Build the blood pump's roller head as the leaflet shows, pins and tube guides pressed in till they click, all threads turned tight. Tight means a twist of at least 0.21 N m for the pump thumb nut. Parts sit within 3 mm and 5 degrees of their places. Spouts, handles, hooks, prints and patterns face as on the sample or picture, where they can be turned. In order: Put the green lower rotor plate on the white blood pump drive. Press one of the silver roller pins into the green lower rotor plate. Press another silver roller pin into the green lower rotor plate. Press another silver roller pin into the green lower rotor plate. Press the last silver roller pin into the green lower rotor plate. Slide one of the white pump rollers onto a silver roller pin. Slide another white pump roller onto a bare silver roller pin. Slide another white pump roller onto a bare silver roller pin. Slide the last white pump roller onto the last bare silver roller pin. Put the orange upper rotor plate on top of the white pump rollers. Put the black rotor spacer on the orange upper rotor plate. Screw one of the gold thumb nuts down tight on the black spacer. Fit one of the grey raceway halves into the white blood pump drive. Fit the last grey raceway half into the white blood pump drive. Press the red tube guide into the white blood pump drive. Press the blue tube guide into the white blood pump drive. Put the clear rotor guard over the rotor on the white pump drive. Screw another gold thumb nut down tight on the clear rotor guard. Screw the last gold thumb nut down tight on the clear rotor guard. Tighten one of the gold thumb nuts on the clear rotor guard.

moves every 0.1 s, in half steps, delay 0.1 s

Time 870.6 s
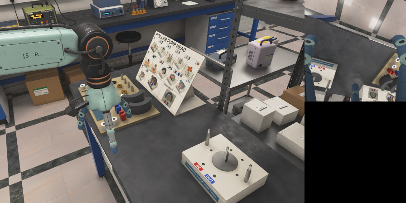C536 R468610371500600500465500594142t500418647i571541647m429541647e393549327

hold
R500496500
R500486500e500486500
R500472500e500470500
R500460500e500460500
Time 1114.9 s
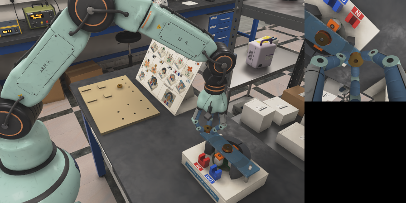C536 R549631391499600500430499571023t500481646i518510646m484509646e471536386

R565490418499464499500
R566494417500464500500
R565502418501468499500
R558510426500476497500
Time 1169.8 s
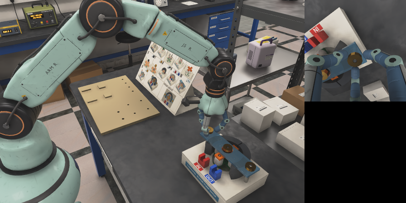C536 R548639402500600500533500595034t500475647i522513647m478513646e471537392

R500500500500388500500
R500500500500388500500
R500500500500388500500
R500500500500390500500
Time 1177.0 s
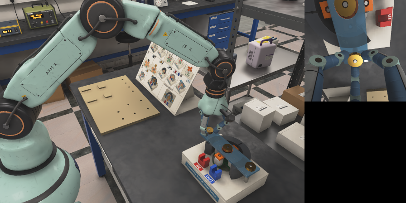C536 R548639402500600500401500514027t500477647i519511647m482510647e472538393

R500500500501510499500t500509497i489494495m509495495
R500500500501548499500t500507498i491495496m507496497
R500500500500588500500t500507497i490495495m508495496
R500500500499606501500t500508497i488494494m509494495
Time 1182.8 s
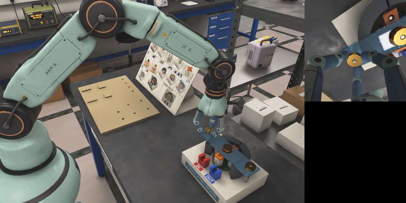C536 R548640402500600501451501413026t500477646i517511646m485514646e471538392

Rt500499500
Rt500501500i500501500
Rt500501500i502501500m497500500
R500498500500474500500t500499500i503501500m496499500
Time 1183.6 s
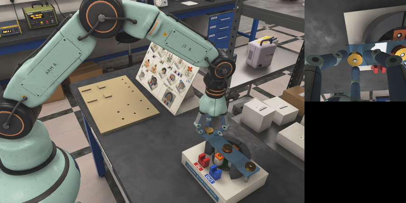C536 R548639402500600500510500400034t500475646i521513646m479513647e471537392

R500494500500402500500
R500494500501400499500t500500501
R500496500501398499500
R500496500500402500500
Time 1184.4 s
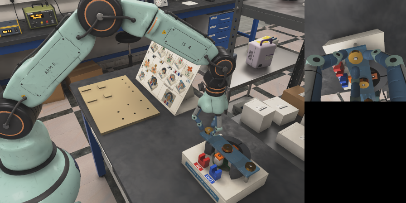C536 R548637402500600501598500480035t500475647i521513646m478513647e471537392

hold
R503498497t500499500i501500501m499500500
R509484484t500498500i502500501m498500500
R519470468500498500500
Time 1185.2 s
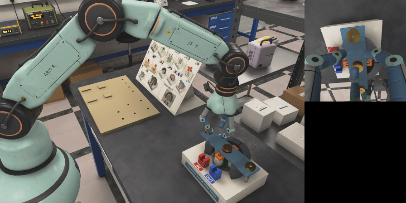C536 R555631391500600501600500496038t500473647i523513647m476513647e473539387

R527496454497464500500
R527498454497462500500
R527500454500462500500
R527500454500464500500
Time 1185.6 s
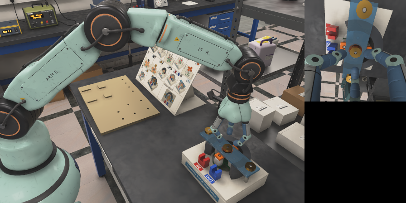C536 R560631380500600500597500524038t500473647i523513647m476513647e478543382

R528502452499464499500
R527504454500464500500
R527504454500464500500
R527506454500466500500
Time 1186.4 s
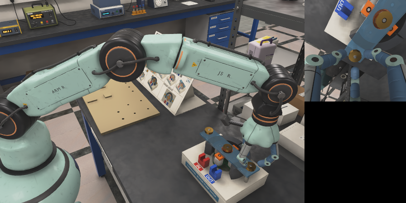C536 R571634362500600500582500558038t500473647i523513647m476513647e486557372

hold
hold
R503506503
R504514504
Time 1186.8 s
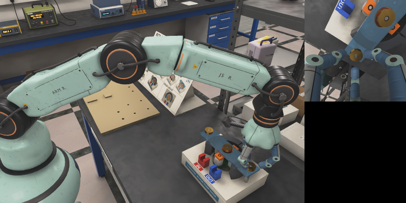C536 R571635362500600500582500558038t500473647i523513647m476513647e486557373

R503520503
R500520500t500506500i495497500m505498500
R500516500
R500512500t500506500i495497500m505497500
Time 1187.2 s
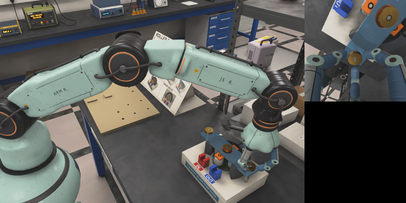C536 R571639363500600500582500558031t500477647i520512647m479512647e487559373

Rt500506500i495497500m505497500
Rt500501500i495497500m501499500
Rt500502499i498499499m502499499
Rt500509496i490495495m511494495
Rt500515493i484491490m518490490
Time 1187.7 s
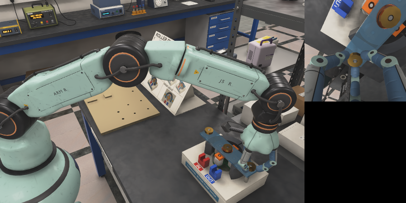C536 R571639363500600500582500558024t500480647i517510647m482510647e487559373

Rm518490490
R500500500501506499500i484491491
R501500501501544499500
R501498501500584500500m517491491
R501498501500602500500t500514494i482491491m517489491
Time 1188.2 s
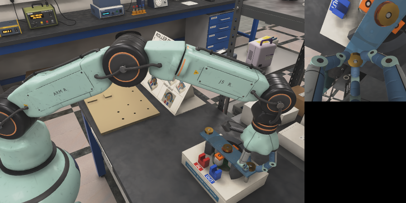C536 R571639362500600500592500538023t500481646i517509646m483511646e487559372

R500498503500602500500t500516492i479490488m518488489
R500498503500582500500t500518491i477489487m520486488
R501500501500560500500t500519491i476489486m521485487
R501498501500548500500
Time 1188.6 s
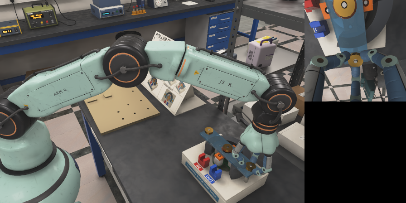C536 R571640362500600500596500473023t500481646i518508646m484511646e487559372

R501498501500546500500
R501498501499546499500
R501498501499546499500
R501498501500546500500
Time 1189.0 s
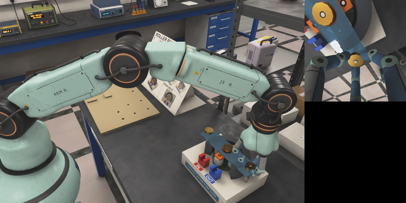C536 R571639363500600500581500441022t500481646i518508646m484510646e487559373

R501498501501544499500
R501498501501544499500
R501498501500544500500i475490486m520485487
R501500501500534500500
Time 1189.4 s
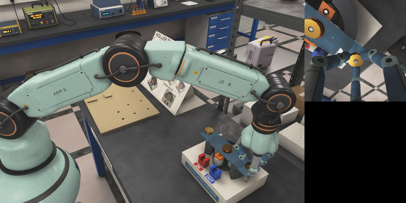C536 R571640363500600500557500418022t500481646i518508646m484511646e487559372

R501500501499522499500
R501498501499516499500
R503498500500516500500m519484487
R503500500500516500500
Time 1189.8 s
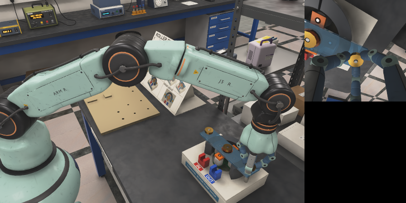C536 R571640363500600500542500409022t500481646i518509646m484511646e487559373

R501500501500514500500
R501498501500514500500
R503498500500516500500
R503498500500516500500i474491485m519483487
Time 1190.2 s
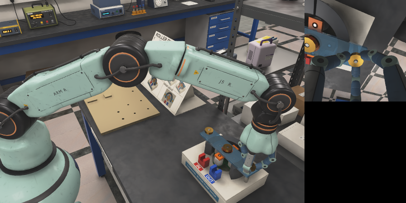C536 R571640363500600500532500405022t500481646i518509646m484511646e487559373

R501498499500516500500
R501500499499514499500
R501500501499514499500
R501498501500516500500
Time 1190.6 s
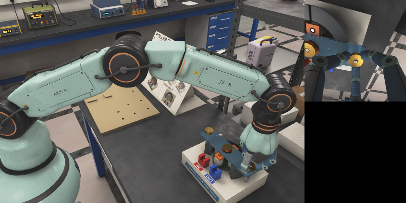C536 R571640363500600500521500402022t500481646i518509646m484511646e487559373

R501498499500516500500
R501500499500516500500
R501500499500516500500
R501498499500516500500i474492485m518482487
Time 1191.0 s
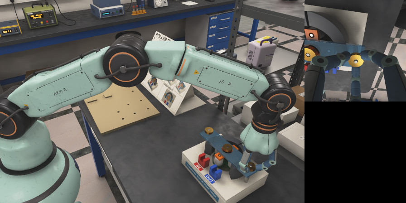C536 R571640363500600500510500401022t500481646i518508646m484511646e487559373

R501500499500516500500
R501500499500516500500
R500498500500516500500
R500498500500518500500t501518490i473494485m517481487
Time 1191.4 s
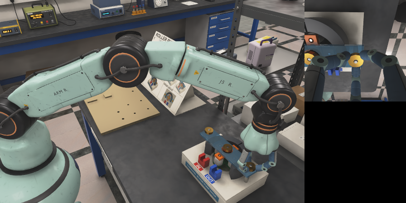C536 R571640363500600500499500400022t500481646i518507646m484511646e487559372

R500500500500518500500
R499498499500516500500
R499498499499518499500t501517491i473497486m517479487
R499498499499528499500
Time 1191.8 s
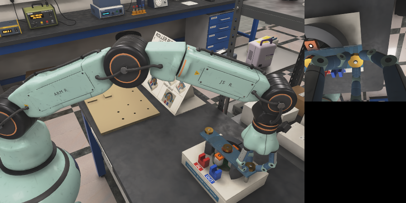C536 R572640363500600500487500401022t500482646i517506646m484512646e487559373

R497498500500538500500
R499498499500534500500t501517491i472499486m516477486
R499498499500522500500
R500500500500500500500
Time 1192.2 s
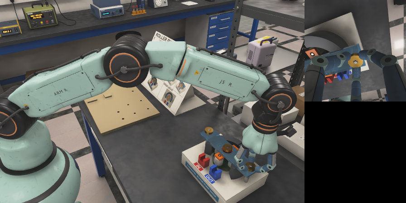C536 R572640363500600500465500406021t500482646i517506646m484512646e487559373

Rt501517491i471500486m516476486
R497498500
hold
Rt501517492i472501486
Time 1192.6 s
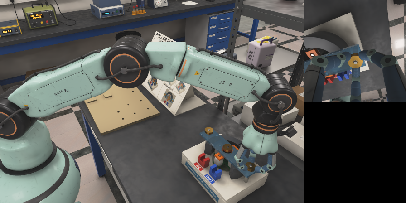C536 R572640363500600500468500405021t500482646i517506646m483511646e487559373

hold
R497500500500514500500
R497500500500534500500
R497498500500546500500
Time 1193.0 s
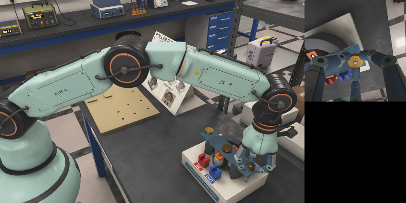C536 R572640363500600500457500410021t500482646i517507646m483511646e487560373

R497498500500550500500
R497500500500550500500t501517492i471502486m517476486
R497500500500548500500
R500500500500500500500
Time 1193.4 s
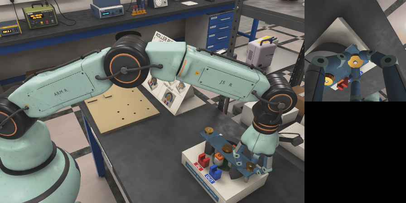C536 R572640362500600500429500430022t500482646i516507646m482510647e487560372

R499500501
hold
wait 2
R499500501500500500500t501516492m521480485
hold
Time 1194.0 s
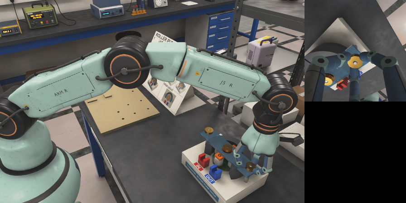C536 R572640362500600500436500423022t500483646i515509646m480509647e488560372

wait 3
Rt500509496i485498494m513489493
Rt500501500i498500500m501499500
R496498502500504500500t500498500i501501500m498501500
Rt500496500i503503500m496501500
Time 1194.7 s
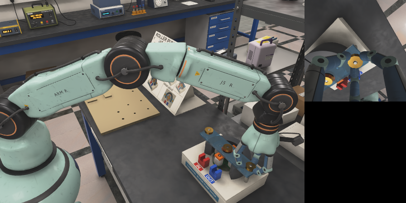C536 R572639362500600500435500424025t500481647i517509647m479510647e487560372

Rt500495499i503504499m496502499
R499500501500500500500t500494500i504504500m498502500
Rt500496500i504503500m500502500
Ri502501501m501501500
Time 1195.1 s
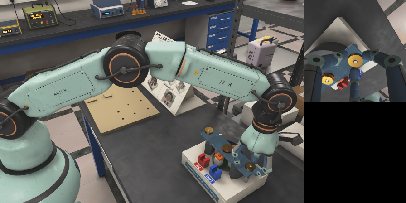C536 R572639363500600500435500424035t500475646i521513646m476512647e487560372

hold
hold
R500488500m501500500
R500466500
R494442500t500489501i510505500m491506500
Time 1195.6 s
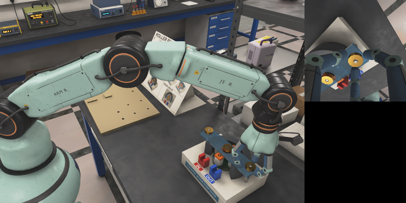C536 R572637363500600500435500424035t500474646i522513647m477513647e487558373

R483422501t500480501i518510500m483510500
R472412501t500482500
R456418503
R452436505
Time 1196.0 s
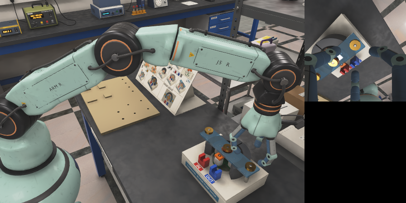C536 R567621363501600500435500424070t500456647i537522647m463521647e480546373

R459456503
R473474502
hold
R499498501
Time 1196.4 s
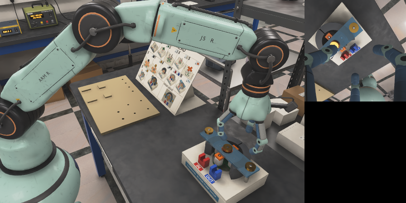C536 R559612364501600500435500424075t500454647i539523647m461523647e474538374

hold
hold
hold
hold
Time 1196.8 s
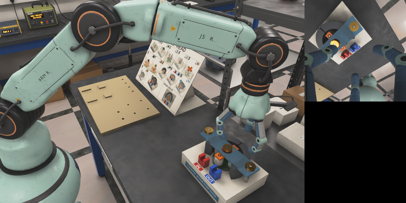C536 R559612364500600500435500424075t500454647i540523647m461523647e474539375

hold
hold
hold
hold
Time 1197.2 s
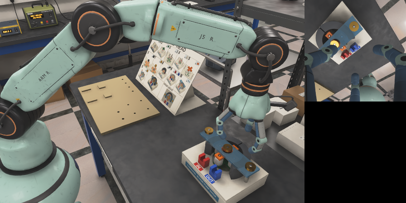C536 R559612364500600500435500424075t500454647i540523647m461523647e474539374

hold
hold
hold
hold
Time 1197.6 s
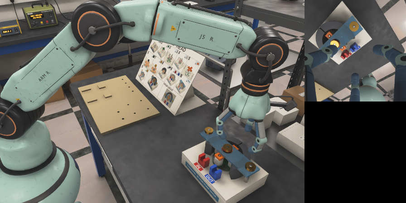C536 R559612364500600500435500424075t500454647i540523647m461523647e474539374

done
